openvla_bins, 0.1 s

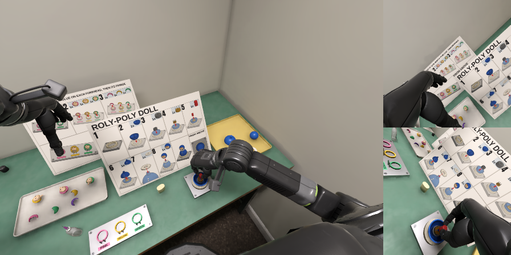R 33 177 651, 0 67 74, -84 -40 36, 2, tips 15 34 124, 16 57 126, 7 45 65, -10 41 58, -22 42 52. L -327 14 437, 0 68 74, 32 70 -64, 96, tips 15 12 123, 21 -106 124, 4 -106 125, -13 -107 122, -28 -104 102. Base. Camera 674, 0 -68 -74

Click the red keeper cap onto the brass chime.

128 129 130 128 128 128 0 128 128 128 128 128 128 128 128 128 128 128 128 128 128 128 128 128 128 128 128 128 255 128 128 128 128 128 128 128 128 128 128 128 128 128 128 128 128 128 128
